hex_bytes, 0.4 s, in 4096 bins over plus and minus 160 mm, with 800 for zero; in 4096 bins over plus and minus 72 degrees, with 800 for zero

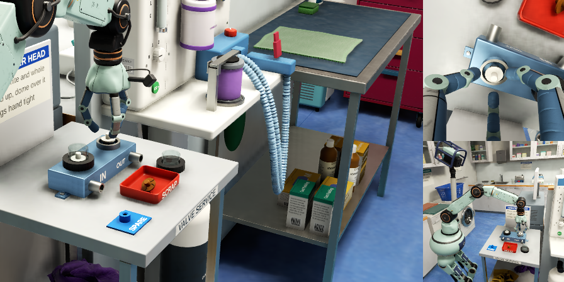R -190 614 1420, 0 100 0, -56 0 -83, 41, tips 0 -30 146, 25 14 146, -24 14 146. Camera 1603, 2 41 91, 100 -6 0

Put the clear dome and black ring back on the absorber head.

A526927718028008859C2800800800800800800800800800
